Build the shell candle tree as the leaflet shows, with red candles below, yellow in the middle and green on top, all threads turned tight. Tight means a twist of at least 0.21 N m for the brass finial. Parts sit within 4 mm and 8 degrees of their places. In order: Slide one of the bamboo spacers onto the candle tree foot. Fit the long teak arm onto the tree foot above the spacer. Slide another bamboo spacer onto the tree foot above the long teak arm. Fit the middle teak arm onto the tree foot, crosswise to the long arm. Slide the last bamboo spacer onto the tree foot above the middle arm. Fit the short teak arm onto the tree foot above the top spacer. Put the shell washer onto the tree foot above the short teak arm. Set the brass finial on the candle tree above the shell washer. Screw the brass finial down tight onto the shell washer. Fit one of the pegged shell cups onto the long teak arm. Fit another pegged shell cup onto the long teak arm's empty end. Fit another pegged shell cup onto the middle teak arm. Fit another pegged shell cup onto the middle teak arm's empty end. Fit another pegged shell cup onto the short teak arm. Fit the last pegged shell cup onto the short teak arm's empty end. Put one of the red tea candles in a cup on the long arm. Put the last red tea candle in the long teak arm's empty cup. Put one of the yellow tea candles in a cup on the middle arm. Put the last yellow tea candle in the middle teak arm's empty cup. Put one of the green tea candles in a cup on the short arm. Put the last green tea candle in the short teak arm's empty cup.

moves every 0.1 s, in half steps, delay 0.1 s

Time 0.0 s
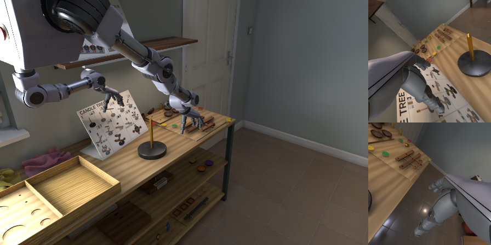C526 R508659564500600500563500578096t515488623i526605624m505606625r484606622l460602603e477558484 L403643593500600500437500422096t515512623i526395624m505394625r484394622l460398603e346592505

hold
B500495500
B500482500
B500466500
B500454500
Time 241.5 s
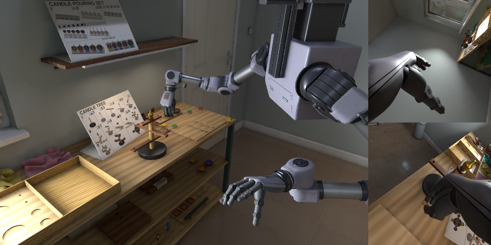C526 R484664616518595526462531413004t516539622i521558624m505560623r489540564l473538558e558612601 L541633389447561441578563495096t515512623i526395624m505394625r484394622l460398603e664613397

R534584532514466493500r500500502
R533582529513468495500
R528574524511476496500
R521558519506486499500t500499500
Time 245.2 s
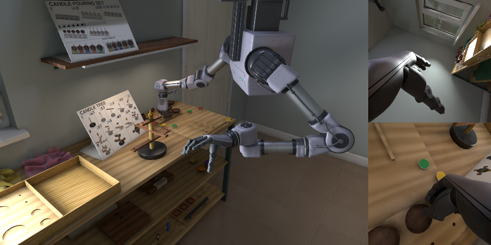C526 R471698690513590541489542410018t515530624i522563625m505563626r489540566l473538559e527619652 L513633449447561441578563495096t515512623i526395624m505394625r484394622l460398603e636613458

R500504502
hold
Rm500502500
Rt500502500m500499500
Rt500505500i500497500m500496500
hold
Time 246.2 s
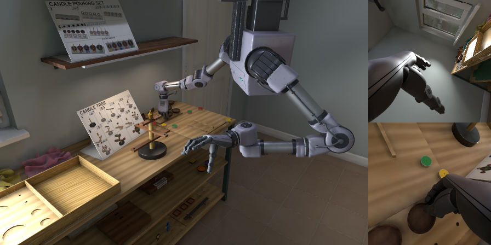C526 R471700691513590541489542410005t515537624i521559625m505556625r489540566l473538559e525618651 L513633449447561441578563495096t515512623i526395624m505394625r484394622l460398603e636613458

Rt500505500i500496500m500496500
R500498500t500503500m500496500
R500490500t500499500i500496501m500501500
R500480500i500496500
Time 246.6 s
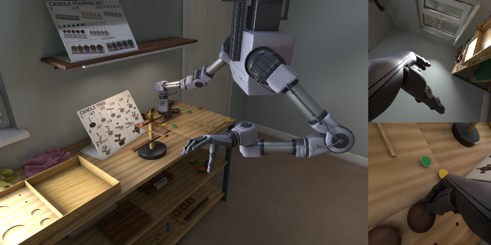C526 R471700691513590541489542410000t515540625i521555625m505553626r489540566l473538559e525618651 L513633449447561441578563495096t515512623i526395624m505394625r484394622l460398603e636613458

R502472500t501509497i500498499m500496498
R500472500t502523491i499493496m500489495r500501498l500500498
R500482502t504533485i499488494m500485493r500500497
Rt504532484i499484492m500485492r500500497l500500497
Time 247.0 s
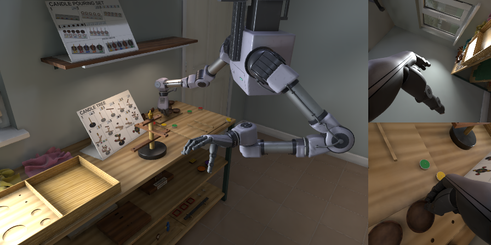C526 R471694691513590541489542410000t515542624i521555625m505552625r489540565l473538558e529619654 L513633449447561441578562495096t515512623i526395624m505394625r484394622l460398603e636613458

Rr500500497
Ri499483492m500485491r500500497l500500498
Rr500500497l500500498
Rr500500497l500500498
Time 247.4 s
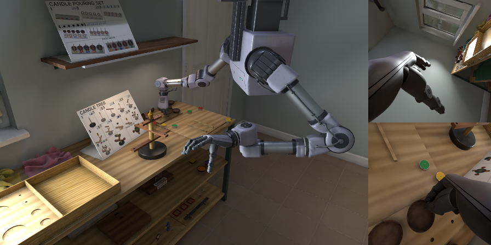C526 R471694691513590541489542410000t515543624i521555625m505552625r489540561l473538556e530618654 L513633449447561441578563495096t515512623i526395624m505394625r484394622l460398603e636613458

R499490494500502500500
R499474484500504500500r500501497l500501498
R499462467498512500500
R498456442496522501500
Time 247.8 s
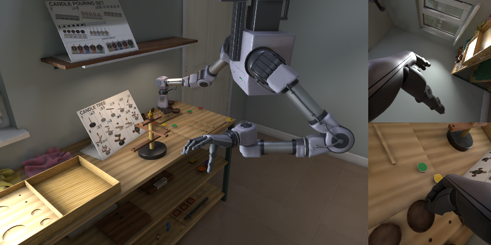C526 R471691689514590541487542410000t515543624i521555625m505552625r488541558l473538553e532619656 L513633449447561441578563495096t515512623i526395624m505394625r484394622l460398603e636613458

R498458424493532503500r500501499l500501498
R497462418491536504500
R495468417491538504500
R495472417493538505500
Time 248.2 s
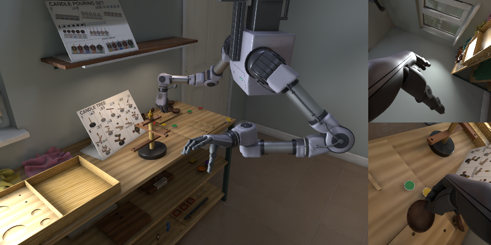C526 R470682672520592533465538414000t515543624i521555625m505552625r488542556l472539551e543620660 L513633449447561441578562495096t515512623i526395624m505394625r484394622l460398603e636613458

R498476416493538505500
R498476414492540507500
R496478413492538507500
R496482413492538507500
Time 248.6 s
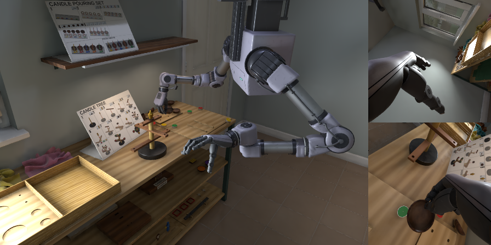C526 R470676654524595522440532426000t515543624i521555625m505552625r488542556l472539551e550622661 L513633449447561441578562495096t515512623i526395624m505394625r484394622l460398603e636613458

R496484413494538507500
R498486412496538507500
R498490412496536507500
R496492411496536507500t504529485m500485491r500501499l500501500
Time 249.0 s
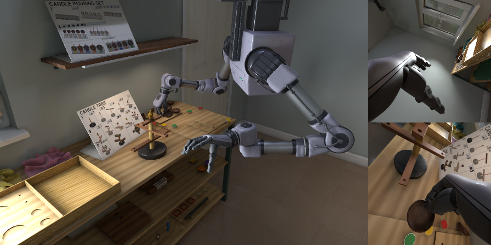C526 R469673634523596512421526445000t515543624i521555625m505552625r488542556l472539551e555629652 L513633449448561441578562495096t515512623i526395624m505394625r484394622l460398603e636613458

R496498411497536505500
R496504411499534506500
R499514426499524506500
R500522453500512502500
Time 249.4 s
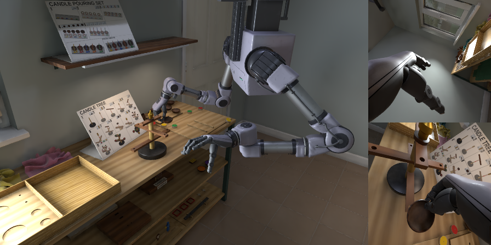C526 R468673615521598504408521467000t515543624i521555625m505552625r488543555l472540551e557641628 L513633449448561441578563495096t515512623i526395624m505394625r484394622l460398603e636613458

R501522478
hold
hold
hold
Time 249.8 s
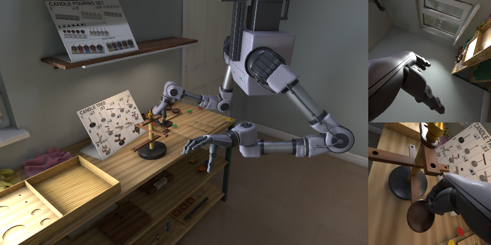C526 R468676611520598503407520470000t515543624i521555625m505552625r488543555l472540551e559644617 L513633449447561441578563495096t515512623i526395624m505394625r484394622l460398603e636613458

R498510500500500502500
R496522499
R498522500500500502500
R498516500
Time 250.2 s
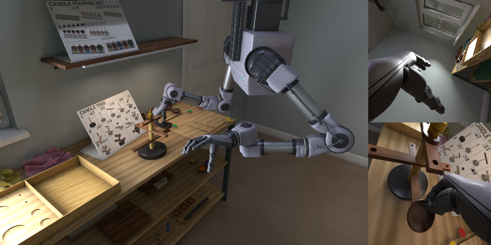C526 R468679610520598503407520470000t515543624i521555625m505552625r488543555l472540551e559644617 L513633449447561441578562495096t515512623i526395624m505394625r484394622l460398603e636613458

R500514500
R502512500
R502508500
hold
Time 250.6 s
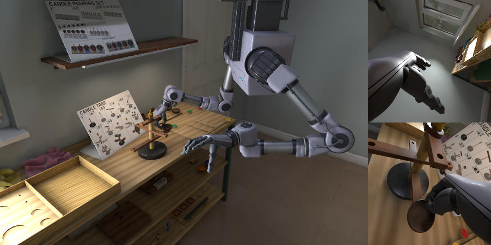C526 R468682611519598503407519470000t515543624i521555625m505552625r488543555l472540551e560644617 L513633449447561441578563495096t515512623i526395624m505394625r484394622l460398603e636613458

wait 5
R500498498
hold
hold
hold
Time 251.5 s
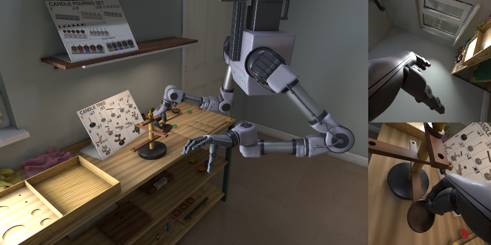C526 R468682610519598503407519470000t515543624i521555625m505552625r488543555l472540551e560644616 L513633449447561441578563495096t515512623i526395624m505394625r484394622l460398603e636613458

Rt502515494i499491496m500492495
Rt499500500i500499500m500499500
Rt500499500i500501500m500501500
hold
Rt500500499i500501499m500501499
